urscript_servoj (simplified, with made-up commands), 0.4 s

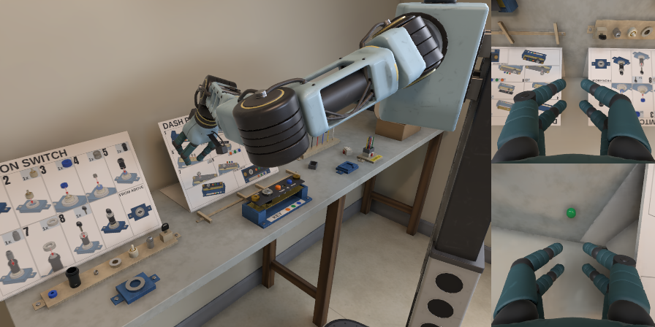R joints 35 46 -57 78 40 -41 -59, 599 -308 920, 57 4 -82, -8 100 0, 27, tips 19 -22 131, 19 22 131, -19 22 131, -19 -22 131. L joints 52 63 -65 112 52 -59 -54, 542 240 1071, 52 -14 -84, 26 97 0, 20, tips 19 18 131, 19 -18 131, -19 -18 131, -19 18 132. Torso joints 876. Base. Camera -14 891 1454, 46 -77 -44, -86 -51 1
right: servoj([0.6170, 0.8100, -0.9895, 1.3534, 0.6949, -0.7196, -1.0357])
right: rq_move(192)
right: set_thumb([0.019, -0.022, 0.131])
right: set_index([0.019, 0.022, 0.131])
right: set_middle([-0.019, 0.022, 0.131])
right: set_ring([-0.019, -0.022, 0.131])
left: servoj([0.9037, 1.1040, -1.1407, 1.9536, 0.9111, -1.0259, -0.9385])
left: rq_move(210)
left: set_thumb([0.019, 0.018, 0.131])
left: set_index([0.019, -0.018, 0.131])
left: set_middle([-0.019, -0.018, 0.131])
left: set_ring([-0.019, 0.018, 0.132])
set_torso([0.876])
set_base([0.000, 0.000, 0.0000])

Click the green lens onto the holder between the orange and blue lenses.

right: servoj([0.6065, 0.7115, -1.0153, 1.1579, 0.6956, -0.5981, -1.0951])
right: set_middle([-0.019, 0.022, 0.130])
left: set_thumb([0.018, 0.018, 0.132])
